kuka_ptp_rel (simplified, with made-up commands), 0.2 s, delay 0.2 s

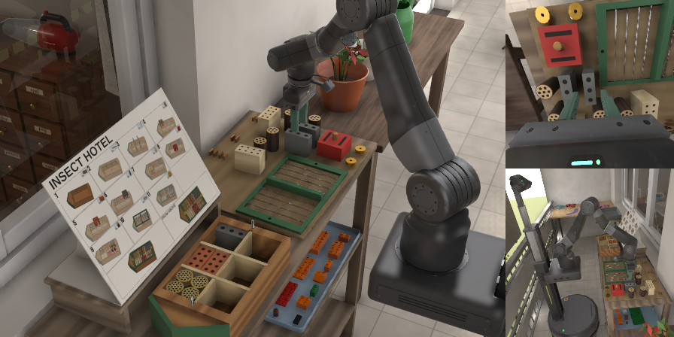R joints 27 46 77 0 58 -23, 521 -309 948, -1 0 -100, 7 100 0, 41. Torso joints 492. Base. Camera -94 1282 1995, 35 -74 -58, -90 -43 0

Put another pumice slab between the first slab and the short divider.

PTP_REL {A1 -0.04, A2 1.65, A3 0.46, A4 -0.01, A5 -2.10, A6 0.04}
